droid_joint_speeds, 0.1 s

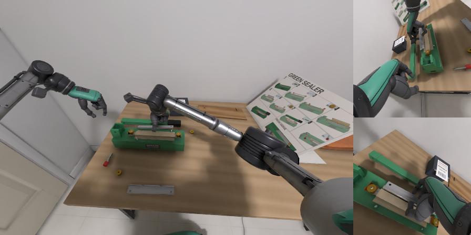R joints 67 17 -61 91 37 -93 73, 549 6 85, -17 16 -97, 96 -22 -20, 13, tips 17 27 107, 17 65 108, 7 45 62, -10 43 56, -22 42 51. L joints 77 37 -49 55 94 -89 -66, 616 253 142, 0 0 -100, -20 98 0, 14, tips 15 -26 124, 15 -67 126, 6 -44 75, -10 -40 66, -21 -39 60. Torso joints 231. Base. Head -10 33. Camera 149 -15 490, 74 -15 -66, -17 -98 2

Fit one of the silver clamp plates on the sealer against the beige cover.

[0.00, 0.00, 0.00, -0.01, 0.00, 0.00, 0.00, 1.00, 0.000, 0.000, 0.000, 0.000, 0.000, 0.000, 0.000, 0.000, 0.000, 0.000, 0.000, 0.000, 0.000, 0.000, 0.000, 0.00, -0.01, 0.00, -0.01, 0.00, 0.00, -0.01, 0.85, 0.000, 0.000, 0.000, 0.000, 0.000, 0.000, 0.000, 0.000, 0.000, 0.000, 0.000, 0.000, 0.000, 0.000, 0.000, 0.000, 0.000, 0.000, 0.00, 0.00, 0.00]
